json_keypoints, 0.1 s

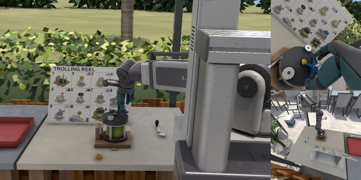R 495 405 150, 0 -1 -100, 99 13 -1, 64, tips 15 8 122, 24 87 123, 6 87 123, -8 31 78, -18 32 70. Base. Camera -757 324 621, 96 2 -29, 3 -100 3
{"arm": {"points": [495.1, 405.7, 269.9, 452.8, 399.2, 150.2, 536.2, 410.2, 149.7], "thumb": [14.9, 7.9, 122.1], "index": [23.5, 87.3, 123.0], "middle": [6.2, 86.7, 123.1], "ring": [-8.4, 31.3, 78.2], "little": [-17.9, 32.3, 70.3]}, "base": [0.0, 0.0, 0.000]}

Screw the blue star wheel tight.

{"arm": {"points": [495.4, 403.7, 270.7, 459.1, 381.7, 150.8, 530.9, 426.1, 150.7], "thumb": [15.4, 7.2, 121.8], "index": [23.6, 87.5, 123.0], "middle": [6.1, 87.7, 123.1], "ring": [-8.5, 30.9, 77.3], "little": [-17.3, 32.1, 70.3]}}
